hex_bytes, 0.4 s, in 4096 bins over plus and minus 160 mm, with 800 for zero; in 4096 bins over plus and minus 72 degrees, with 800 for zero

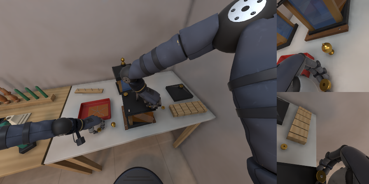R 67 413 313, -1 100 0, 98 1 -19, 17, tips 13 31 124, 24 63 125, 6 63 124, -10 43 56, -22 42 51. L -244 575 248, 0 100 0, -63 0 -77, 20, tips 15 -29 124, 24 -63 126, 6 -64 126, -10 -41 61, -22 -40 55. Base. Head 0 45. Camera 590, 0 70 71, 100 0 0

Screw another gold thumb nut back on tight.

80280480480380280BCAD79B6DE85B81988682380388182A800800800800800800800800800800800800F3E800800800800800800800800800800800800800800800800800800800800
